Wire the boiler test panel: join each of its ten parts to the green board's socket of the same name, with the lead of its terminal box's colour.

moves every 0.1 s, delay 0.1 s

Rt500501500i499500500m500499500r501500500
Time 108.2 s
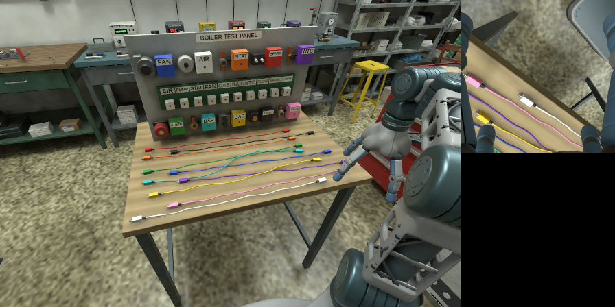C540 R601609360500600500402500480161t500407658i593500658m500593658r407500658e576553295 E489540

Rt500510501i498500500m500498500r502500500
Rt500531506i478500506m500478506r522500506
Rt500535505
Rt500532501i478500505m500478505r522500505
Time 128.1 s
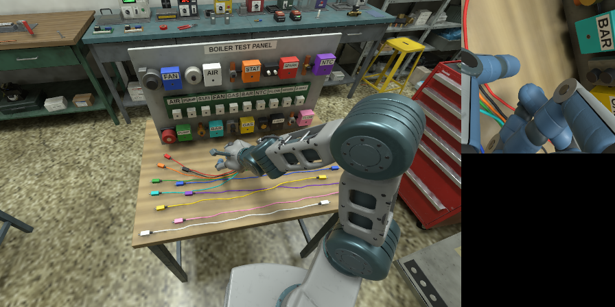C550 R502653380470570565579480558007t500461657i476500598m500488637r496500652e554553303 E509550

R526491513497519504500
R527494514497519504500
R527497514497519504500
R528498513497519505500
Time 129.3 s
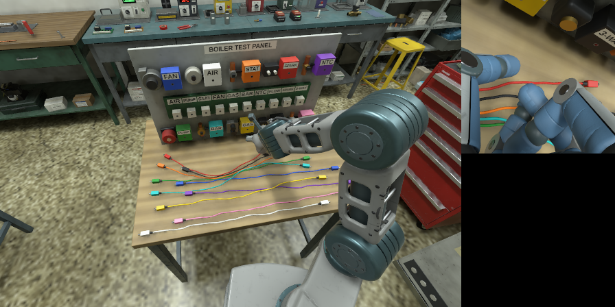C550 R538652396509575566598504482007t500461657i476500598m500488637r496500652e556554308 E509550

R527508512500518505500
R527508512501518506500
R527508512502519506500
R527508513502519505500
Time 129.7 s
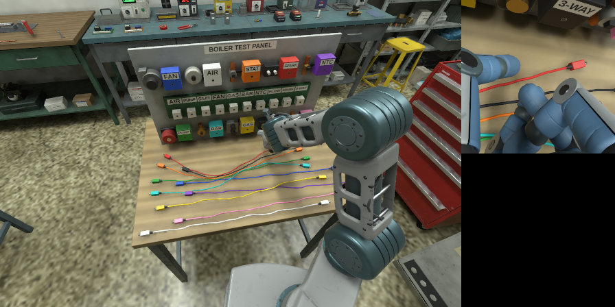C550 R549656401519576563591511459007t500461657i476500598m500488637r496500652e555556314 E509550

R527508513502518505500
R526509513502518505500
R526509514503518505500
R524510515503517504500
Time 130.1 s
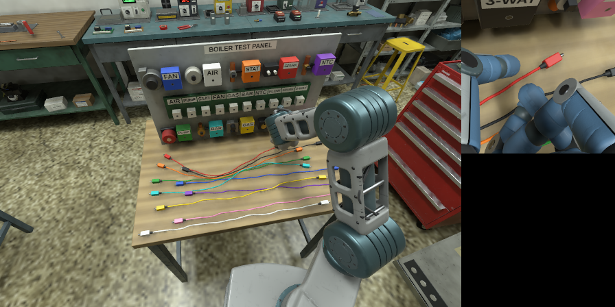C550 R562660407531576557573520434007t500461657i476500598m500488637r496500652e555560321 E509550

R522512514503514503500
R518512512502509502500
R511507507501504501500
hold
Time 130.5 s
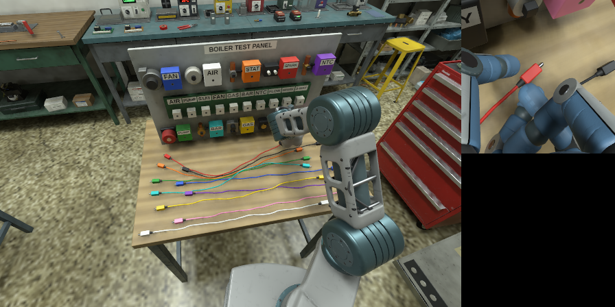C550 R570664412537576554559525423007t500461657i476500598m500488637r496500652e554565328 E509550

R501500500
R500500500
hold
hold
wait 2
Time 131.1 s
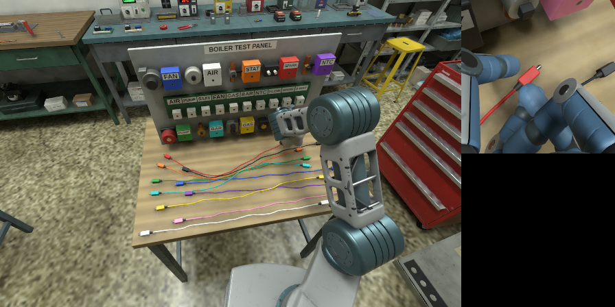C550 R571665412537576554559525423007t500461657i476500598m500487636r497500652e555565329 E509550

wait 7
Rm500501500
hold
Rm500501501
Rr505500497
hold
hold
hold
hold
hold
R503506503500499500500
R506513505500498500500
R506514504
R503511501
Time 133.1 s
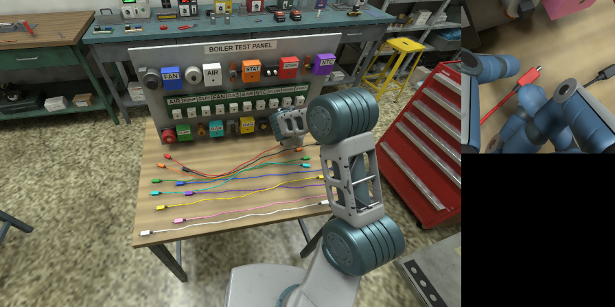C550 R572667414537576554560525424007t500461657i476500598m500487636r497500651e555567331 E509550

R500509500
R500509500
R499506500
hold
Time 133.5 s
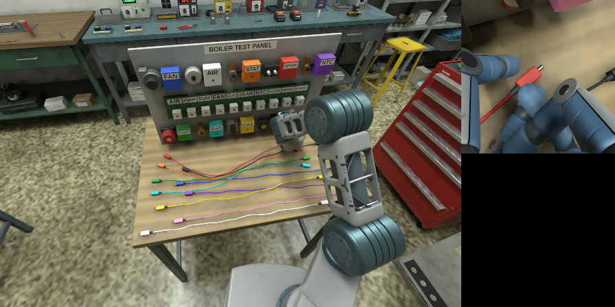C550 R573672414536576554560525424007t500461657i476500598m500487636r497500651e555569333 E509550

hold
hold
Rt500511500
Rt500512504
Rt500521497
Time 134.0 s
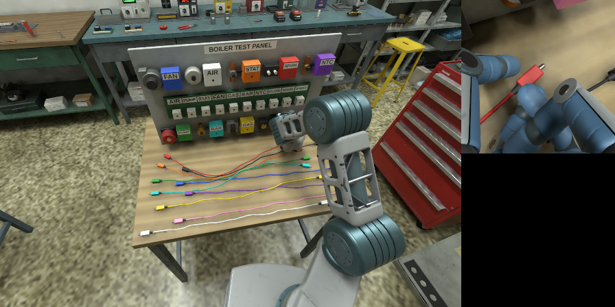C550 R573672414536576554560525424004t500464658i476500598m500487636r498500651e555569333 E509550

Rt500527490
Rt500532483r505500497
Rr509500494
Rr513500490
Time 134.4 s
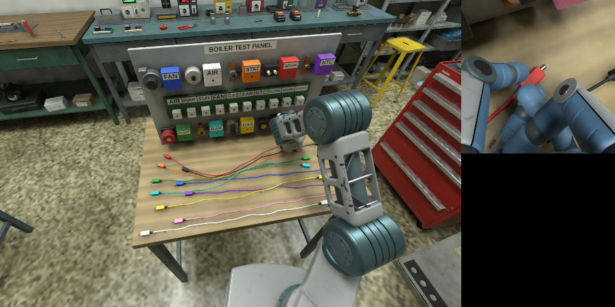C550 R573672414536576555560525424000t500474659i476500598m500487636r497500652e555569333 E509550

Rr517500487
hold
hold
R502493498500497500500
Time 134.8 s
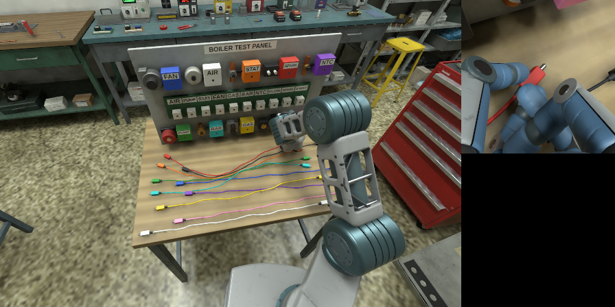C550 R572672414536576554560525424000t500474659i476500598m500486635r498500651e555569333 E509550

R502485495500493500500
R503478492500488500500
R504476492500484500500
R504476492500482501500
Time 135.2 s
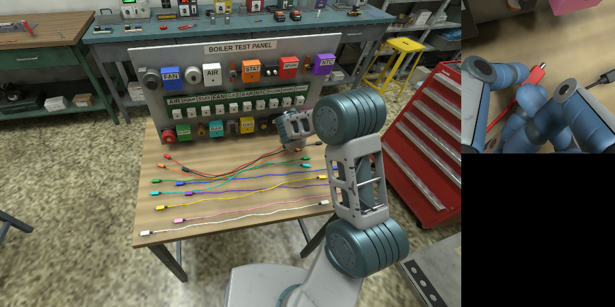C550 R573667412531576558567525431000t500474659i476500598m500485634r500500650e559565328 E509550

R503476492500481501500
R502476492500481500500
R500476493499481500500
R499476494499481501500
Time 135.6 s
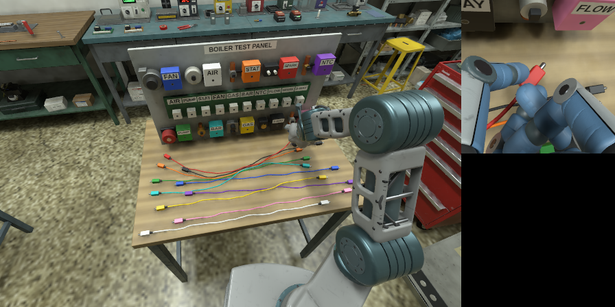C550 R574657409515575564583525451000t500474659i477500598m500485634r500500650e570558316 E509550

R498476495500481501500
R497475497500481501500
R496475499500481501500
R496475501499481501500
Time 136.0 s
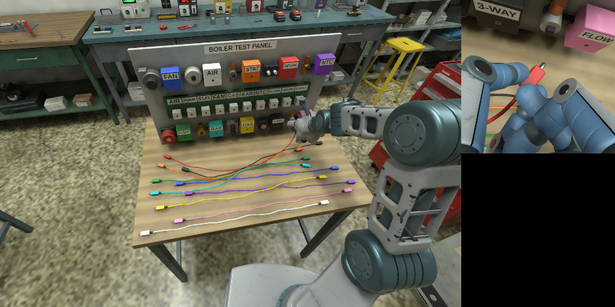C550 R572647407497576565594525475000t500474659i477500598m500485634r500500650e578555306 E509550

R496475504499481500500
R496476508500481500500
R495477512500481501500
R495479517500481501500
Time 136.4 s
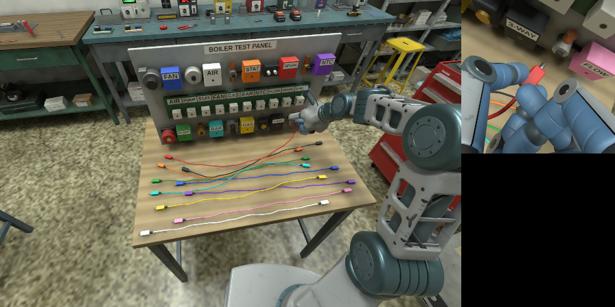C550 R570636408479576561597525502000t500474659i477500598m500485634r500500650e584554304 E509550

R494484520499482500500
R492490519500486500500
R491495516500490500500
R495498509
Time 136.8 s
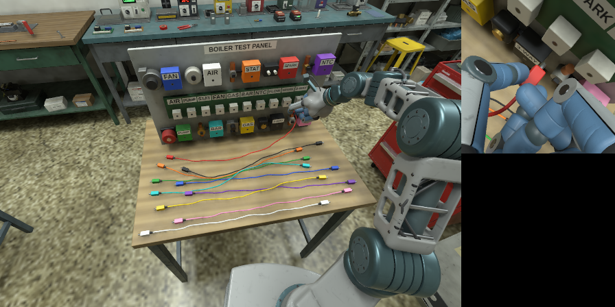C550 R567629415465577554593525525000t500474659i477500598m500485634r500500650e587559312 E509550

hold
R500500500500500501500
hold
hold
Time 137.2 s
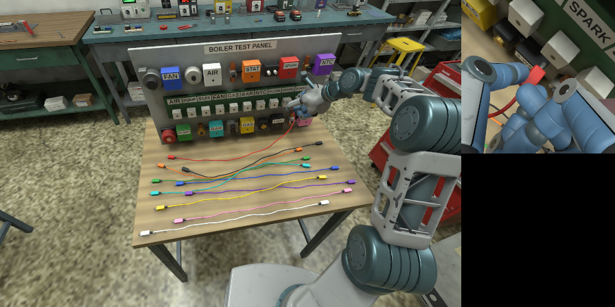C550 R565629417462576552592526530000t500474659i477500598m500485634r500500650e587560316 E509550

hold
R499500505500505500500
R498500510499508500500
R496500511499506500500e496504505
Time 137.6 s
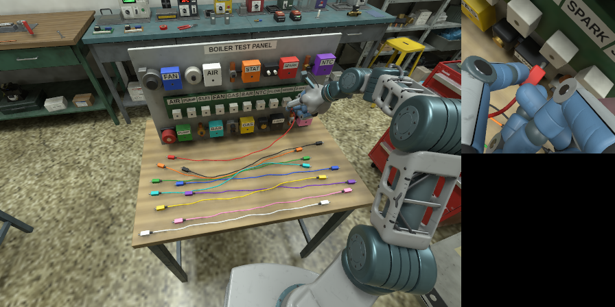C550 R565629418463576553593526527000t500474659i477500598m500485634r500500650e587560316 E509550

R498501510
R500500506
hold
hold
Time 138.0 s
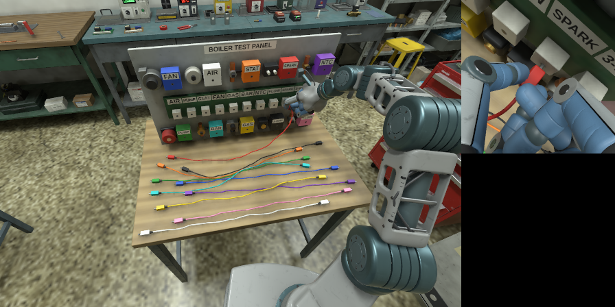C550 R564629421466577554594526522000t500474659i477500598m500485634r500500650e586562319 E509550

hold
R499500506
R499500508
R499500509
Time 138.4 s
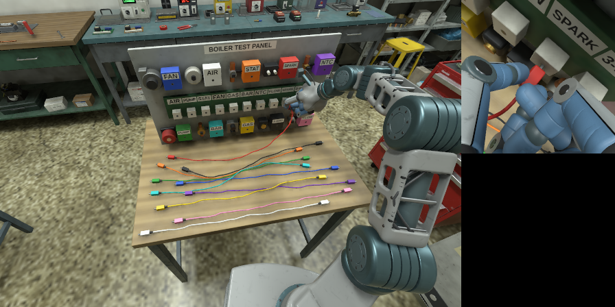C550 R564629421466577554594526522000t500474659i477500598m500485634r500500650e586562319 E509550

hold
R499501508
R499501509
hold
R499501510
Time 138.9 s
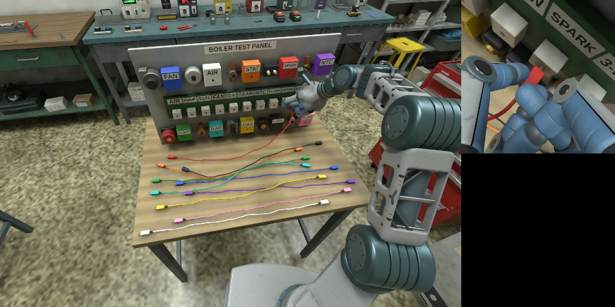C550 R564629423465577553594526523000t500474659i477500598m500485633r500500650e586562320 E509550

hold
hold
R500502507r500500501
hold
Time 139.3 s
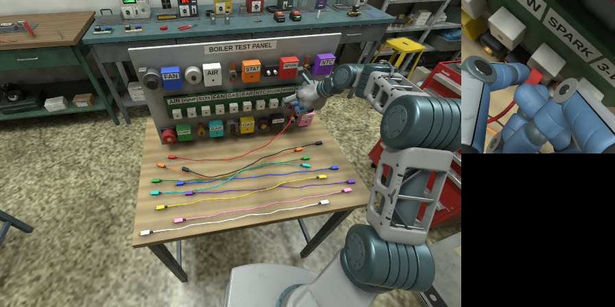C550 R564628423465577554594526523000t500475659i477500598m500484632r502500648e586562321 E509550

hold
R501502503r501500502
R503502500
R503502499
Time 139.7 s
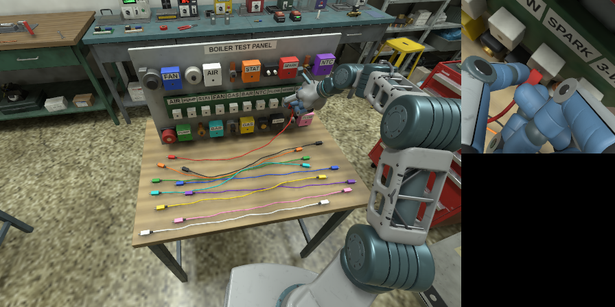C550 R564628423465577554594526523000t500474659i477500598m500484632r502500648e586562320 E509550

hold
hold
Rt500511494r500500499
R503501501t500484498r500500498
Rt500488496r500500497
